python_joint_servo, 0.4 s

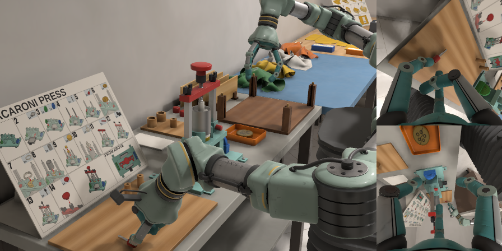R joints 101 55 -78 108 -97 102 72, 457 -197 229, 6 44 -90, -69 67 28, 77, tips 0 -47 147, 40 23 146, -40 23 146. L joints 77 82 -83 104 98 -58 -158, 520 464 64, 55 -16 -82, 79 -23 57, 31, tips 0 -28 102, 18 -11 146, -18 -10 147. Torso joints 277. Base. Camera 102 1189 620, 36 -86 -37, -92 -39 0
right.servo_j([1.758, 0.965, -1.356, 1.887, -1.696, 1.776, 1.257])
right.gripper.move(0.077)
right.move_thumb(0.000, -0.047, 0.147)
right.move_index(0.040, 0.023, 0.146)
right.move_middle(-0.040, 0.023, 0.146)
left.servo_j([1.346, 1.435, -1.453, 1.810, 1.713, -1.009, -2.750])
left.gripper.move(0.031)
left.move_thumb(0.000, -0.028, 0.102)
left.move_index(0.018, -0.011, 0.146)
left.move_middle(-0.018, -0.010, 0.147)
torso.move(0.277)
base.move(0.000, 0.000, 0.000)

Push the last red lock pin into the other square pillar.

right.servo_j([1.758, 0.965, -1.356, 1.886, -1.696, 1.776, 1.257])
right.gripper.move(0.078)
right.move_index(0.041, 0.024, 0.146)
right.move_middle(-0.040, 0.024, 0.146)
left.servo_j([1.314, 1.412, -1.462, 1.793, 1.655, -0.930, -2.755])
left.move_thumb(0.000, -0.029, 0.102)
left.move_index(0.018, -0.011, 0.147)
left.move_middle(-0.019, -0.011, 0.147)
